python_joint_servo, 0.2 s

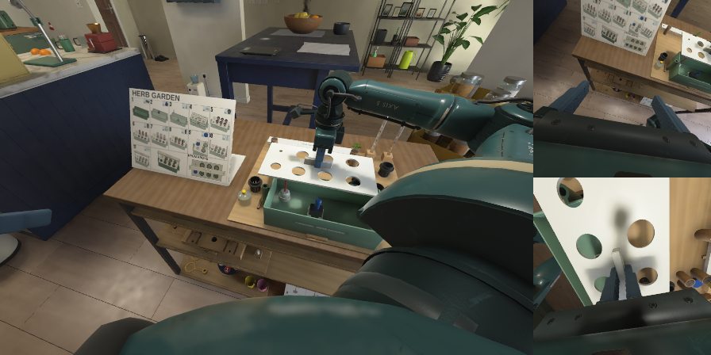R joints 60 84 -58 109 -93 93 -15, 380 -432 166, 1 -1 -100, 63 -78 1, 12. L joints 119 68 -102 131 -87 52 -158, 429 149 319, 50 -51 -70, -71 -71 1, 110. Torso joints 380. Base. Head -35 44. Camera 97 -48 532, 59 -42 -69, -58 -82 0
right.servo_j([1.051, 1.467, -1.020, 1.909, -1.619, 1.617, -0.258])
right.gripper.move(0.012)
left.servo_j([2.071, 1.189, -1.774, 2.281, -1.524, 0.899, -2.756])
left.gripper.move(0.110)
torso.move(0.380)
base.move(0.000, 0.000, 0.000)
head.move(-0.613, 0.760)

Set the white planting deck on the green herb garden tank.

right.servo_j([1.018, 1.625, -1.019, 2.144, -1.548, 1.556, -0.157])
right.gripper.move(0.000)
left.servo_j([2.071, 1.190, -1.774, 2.282, -1.525, 0.900, -2.755])
